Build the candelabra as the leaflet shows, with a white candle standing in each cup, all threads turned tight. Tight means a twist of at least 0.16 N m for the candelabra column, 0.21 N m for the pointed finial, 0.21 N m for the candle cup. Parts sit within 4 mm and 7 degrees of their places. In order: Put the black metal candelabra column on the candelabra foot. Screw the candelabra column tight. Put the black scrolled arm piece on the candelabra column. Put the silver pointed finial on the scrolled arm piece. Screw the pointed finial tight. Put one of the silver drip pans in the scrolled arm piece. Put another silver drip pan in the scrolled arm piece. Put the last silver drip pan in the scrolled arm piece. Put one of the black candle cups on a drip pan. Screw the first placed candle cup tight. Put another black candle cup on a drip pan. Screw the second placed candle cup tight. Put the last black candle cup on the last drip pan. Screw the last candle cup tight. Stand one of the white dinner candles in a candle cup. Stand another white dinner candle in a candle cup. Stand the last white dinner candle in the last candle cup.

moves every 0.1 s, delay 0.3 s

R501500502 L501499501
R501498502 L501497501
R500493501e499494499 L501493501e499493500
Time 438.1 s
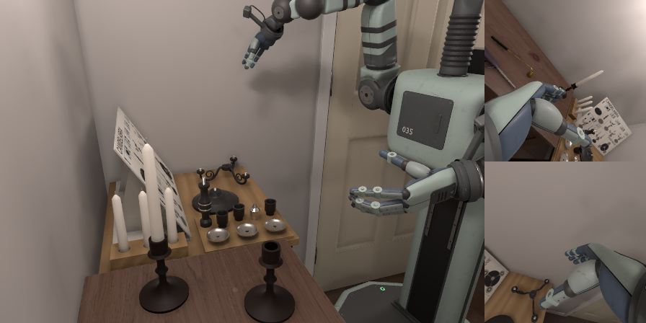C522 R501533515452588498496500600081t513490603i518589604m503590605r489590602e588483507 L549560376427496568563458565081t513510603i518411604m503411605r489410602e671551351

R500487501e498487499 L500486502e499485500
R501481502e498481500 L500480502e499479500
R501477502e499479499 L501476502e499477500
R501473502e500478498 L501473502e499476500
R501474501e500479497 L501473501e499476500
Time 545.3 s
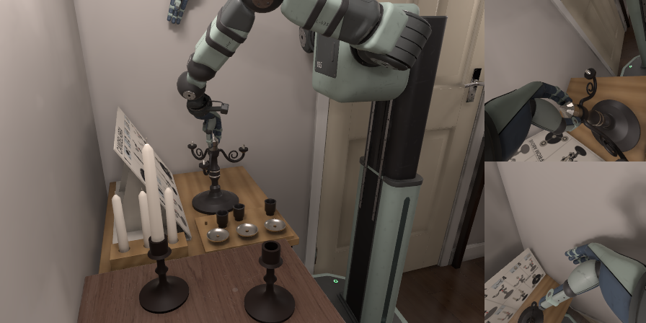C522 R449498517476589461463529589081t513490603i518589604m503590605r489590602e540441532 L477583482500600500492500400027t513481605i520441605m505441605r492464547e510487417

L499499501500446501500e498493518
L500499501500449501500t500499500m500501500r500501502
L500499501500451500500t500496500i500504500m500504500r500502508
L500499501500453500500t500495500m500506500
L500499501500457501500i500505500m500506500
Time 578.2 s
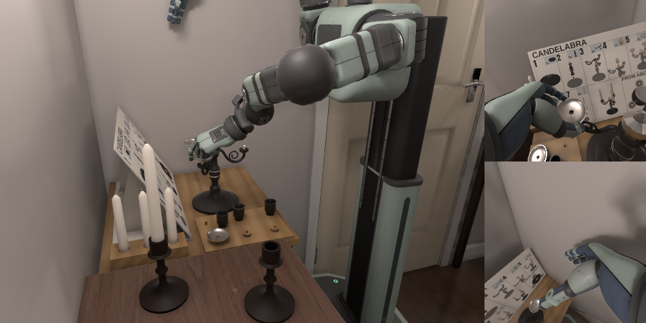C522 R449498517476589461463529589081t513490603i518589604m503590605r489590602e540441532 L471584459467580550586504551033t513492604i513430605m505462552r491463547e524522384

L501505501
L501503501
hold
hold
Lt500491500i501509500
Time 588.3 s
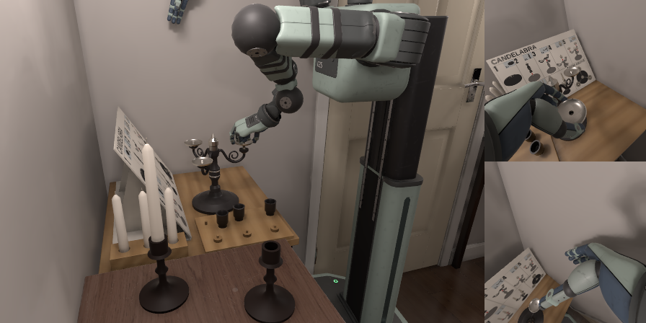C522 R449498517476589461463529589081t513490603i518589604m503590605r489590602e540441532 L499584488489583555598501518034t513493604i513431605m505462552r491464547e505507419

L502504500
L502504500
L502504500
L502503501
L502501501
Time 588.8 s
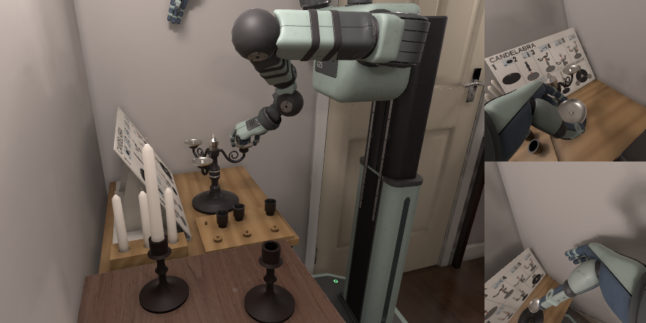C522 R449498517476589461463529589081t513490603i518589604m503590605r489590602e540441532 L499586488489583555598501518034t513493604i513431605m505462552r491464547e505509418

hold
hold
Lt500494500i500506500
Lt500501500i500501500
Li500499500
hold
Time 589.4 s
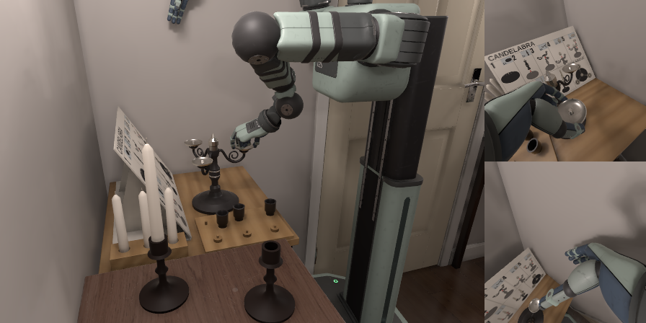C522 R449498517476589461463529589081t513490603i518589604m503590605r489590602e540441532 L499587488489583555598501518034t513493604i513431605m505462552r491464547e505510418

Lt500501500i500499500
Li500499500
Lt500505500i500495500
Lt500506500i500493500m500501504r500501504
Lt500504500m500500505r500502505
Lm500500505r500502506
L502495500m500500505r500501504
L502489499m500501504r500500503
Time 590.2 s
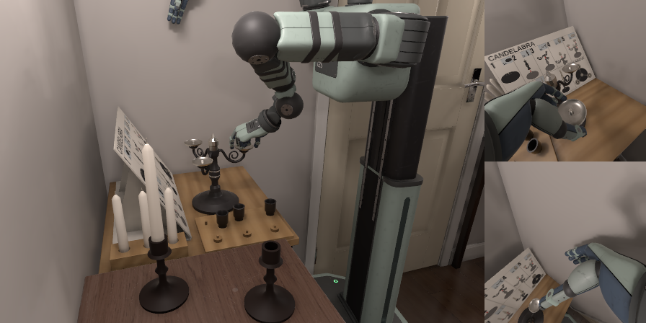C522 R449498517476589461463529589081t513490603i518589604m503590605r489590602e540441532 L499587488489583555598501518044t512499604i512423606m505463555r491465549e505510418

L502488499m500501504r500500502
hold
hold
hold
hold
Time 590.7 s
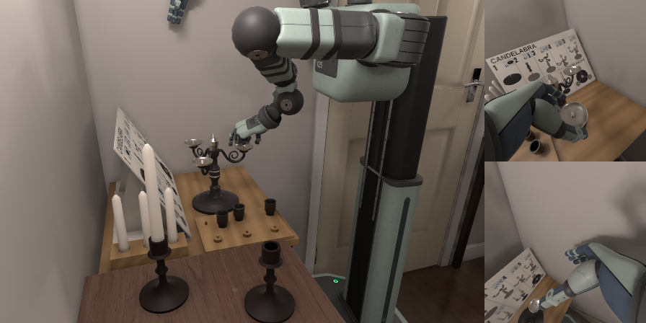C522 R449498517476589461463529589081t513490603i518589604m503590605r489590602e540441532 L499584487489583555598501518045t513500604i512422606m505463561r491466554e505508418

Lt500501500i501498500m500500503
Lt500504500i503494500m499497518
Lt500508499i505491499m499479535
Lt500509499i506492499m500459536
Lm501452523
Lm501469507
Lm501483501
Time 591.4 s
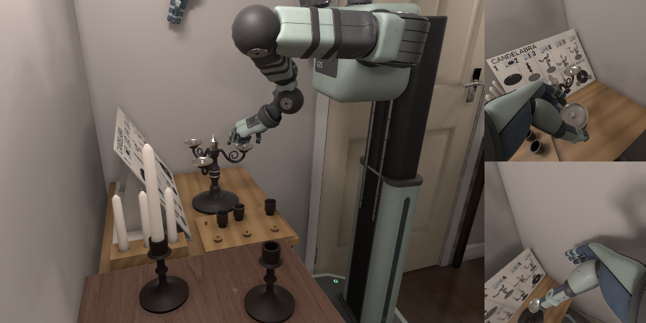C522 R449498517476589461463529589081t513490603i518589604m503590605r489590602e540441532 L499584487489583555598501518059t513506604i516414605m504453591r491466555e505507419

L502498500
Lm500497500
L503499499t500494501i500504501m500501499
L507498494497501500500t500491501i500507501m500505499
L512498486493503500500t500489501i500510501m500508500
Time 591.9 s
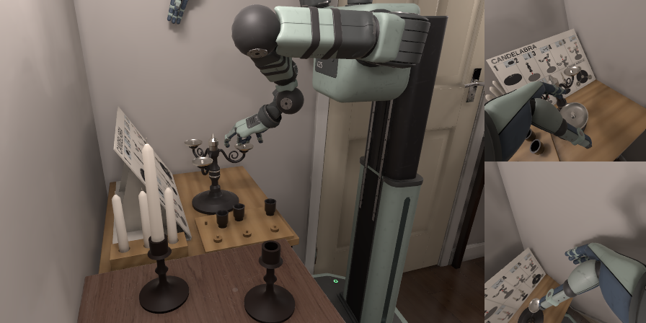C522 R449498517476589461463529589081t513490603i518589604m503590605r489590602e540441532 L499584487489583555598501518081t513510603i519411604m505411606r491466555e505507419

L518503478489505499500t500489500i501510500m500510500e498481518
L523511473486506499500t500489500i501510500m500511500e499477533
L523520472484507499500t500495500i500510500m500511500e499481549
L521528473482508499500t500495500i500504500m500505500e500495555
L519534476482507499500i500503500m500505500
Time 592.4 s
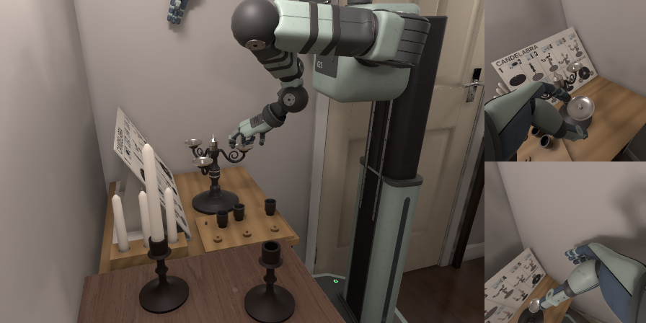C522 R449498517476589461463529589081t513490603i518589604m503590605r489590602e540441532 L504585480493589546599502513062t513497605i520424606m505421605r491466555e505500427

L517538479482507499500t500497500i500501500m500501500
L515539483483507499500t500493500i500503500m500503500r500500499
L513537485485507499500t500499500i500501500r500500501e503537516
L511529488488505499500t500497500i500502500m500502500r501500500e502531506
L508521492491503499500t500502500i500500499r500500501e502523499
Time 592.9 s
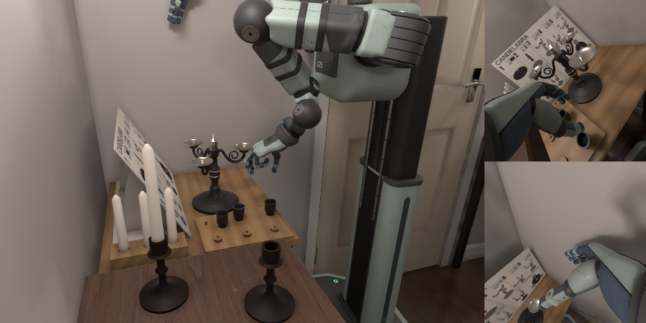C522 R449498517476589461463529589081t513490603i518589604m503590605r489590602e540441532 L514602466498599517600502498047t513490605i520431606m505429605r491466555e506509452

L505510496495502500500t500502500i500499500
Li500499500
hold
hold
hold
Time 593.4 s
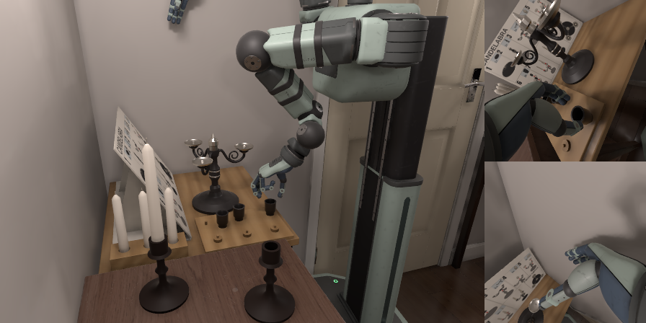C522 R449498517476589461463529589081t513490603i518589604m503590605r489590602e540441532 L517614461500600501600500491044t513489605i520432605m505431605r491466556e506519454

L501500499
L501502499
L502504499
L502505500
L502505500500499500500
L502504499
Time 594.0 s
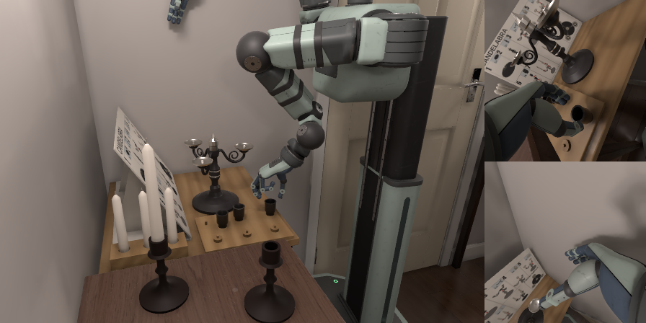C522 R449498517476589461463529589081t513490603i518589604m503590605r489590602e540441532 L517614461500600501600500491045t513489605i520432605m505431605r491466556e506519454

L502504499
L502505500e497504492
L502505500e497506488
L502505499500500500500e497506487
L502505499e497505489
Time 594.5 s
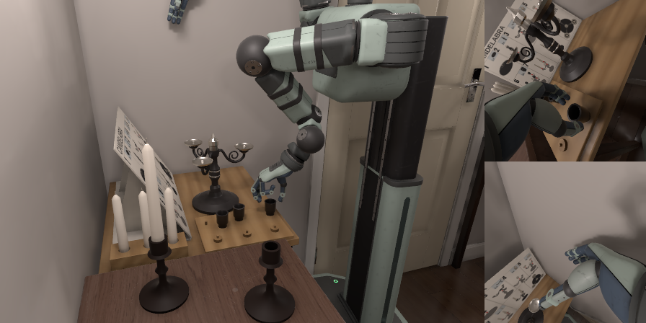C522 R449498517476589461463529589081t513490603i518589604m503590605r489590602e540441532 L517617461500600501600500492045t513489605i520432605m505431605r491466556e506522452

L502504500e499505492
L502504500t500498500i500502500m500502500
L502504500t500495500i500505500m500505500
L502504500i500505500m500505500
Lt500495500i500505500m500505500
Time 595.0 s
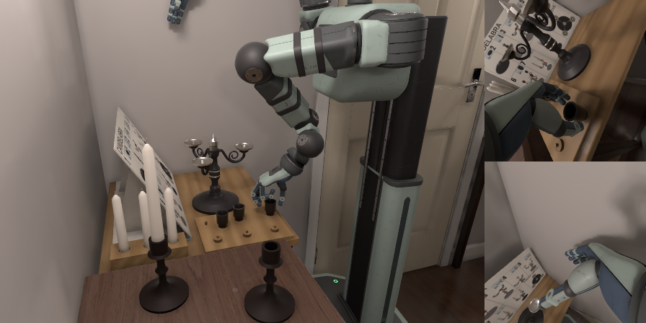C522 R449498517476589461463529589081t513490603i518589604m503590605r489590602e540441532 L517620461500600501600500492045t513489605i520432605m505432605r491466556e506526448

L502501500t500496500i500505500m500505500
Lt500496500i500505500m500505500
Lt500496500i500505500m500505500
Lt500498500i500505500m500505500
Lt500497500i500501500m500501500
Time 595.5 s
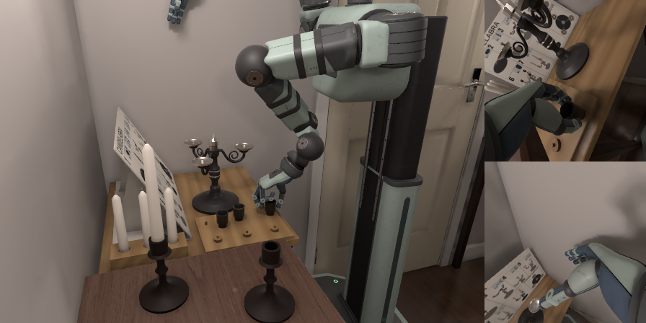C522 R449498517476589461463529589081t513490603i518589604m503590605r489590602e540441532 L517622461500600501600500492031t513483605i520439605m505439605r491466556e506526447

Lt500490498i499504499m500503499r500500498
Lt501483496i499506498m500506497
Lt502482495i499508498m500508497r500500497
L501499500t502482495i499510498m500509497
L501494500r500500498
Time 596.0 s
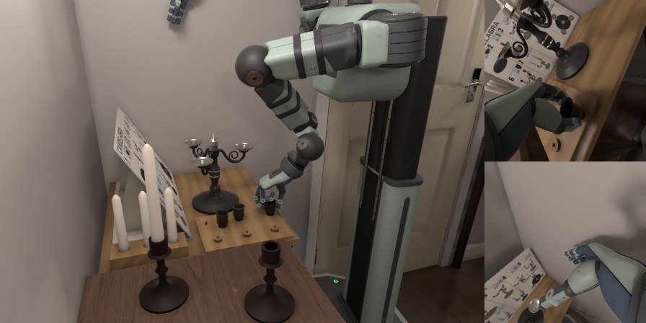C522 R449498517476589461463529589081t513490603i518589604m503590605r489590602e540441532 L517621461500600501600500492027t513482605i520442606m505442606r491466555e506526448

L501486500r500500498
L498477502r500500498
L495469505500498500500
L490461508500497500500r500499498e498452509
L487455510500497500500
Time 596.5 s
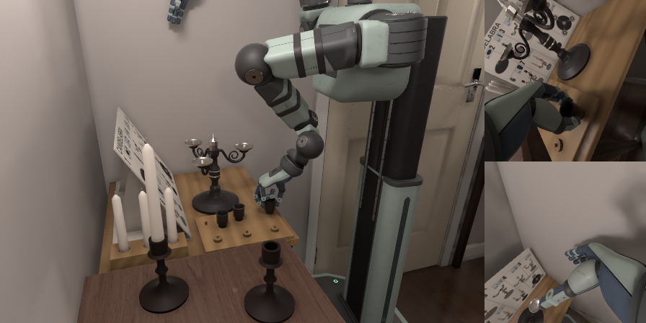C522 R449498517476589461463529589081t513490603i518589604m503590605r489590602e540441532 L517618461500600501600500492025t513480604i520443606m505442605r491466551e505523448

L485452511500497500500
L483451512500496500500r500499498e510437487
L481452513500496500500e514439484
L480454514500496500500
L477455515500496500500
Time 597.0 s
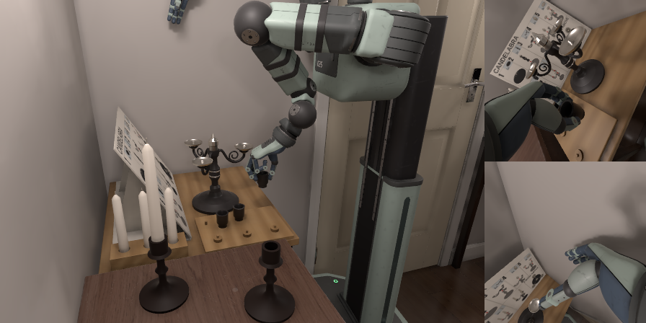C522 R449498517476589461463529589081t513490603i518589604m503590605r489590602e540441532 L510597466500600501600500497025t513480604i520443606m505442605r491465549e507494448

L474458517500496500500
L470462519501496500500
L467467521501496500500
L463474523500496500500
L460482526500496501500
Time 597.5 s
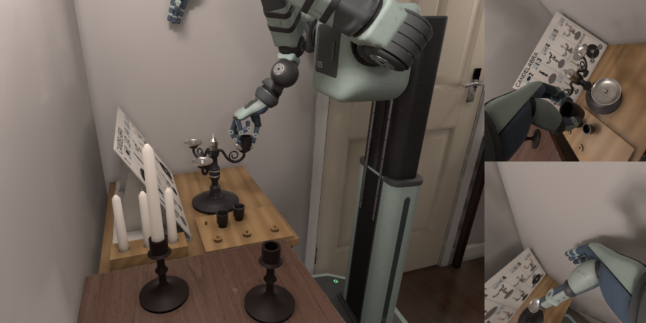C522 R449498517476589461463529589081t513490603i518589604m503590605r489590602e540441532 L497574474500600500600500504025t513480604i520443606m505442605r491464547e515473438

L458493527500496501500e492514515
L459504527500496500500e487525519
L461513525500496500500e487529524
L464520522500496501500
L471520518500497501500
